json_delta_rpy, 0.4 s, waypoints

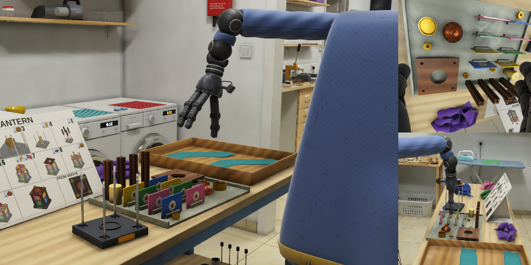R 689 -304 219, 5 32 -95, -3 95 32, 152, tips 0 -92 177, 15 90 178, -15 90 178. Camera -242 975 506, 58 -79 -19, -80 -59 2

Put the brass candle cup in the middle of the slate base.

{"arm": {"position": {"x": -46.6, "y": -53.4, "z": 17.6}, "rotation": {"roll": -18.6, "pitch": 2.8, "yaw": -1.8}, "thumb": {"thumb_x": 0.0, "thumb_y": 0.1, "thumb_z": 0.0}, "index": {"index_x": 0.0, "index_y": -0.1, "index_z": 0.0}, "middle": {"middle_x": 0.0, "middle_y": -0.1, "middle_z": 0.0}}}
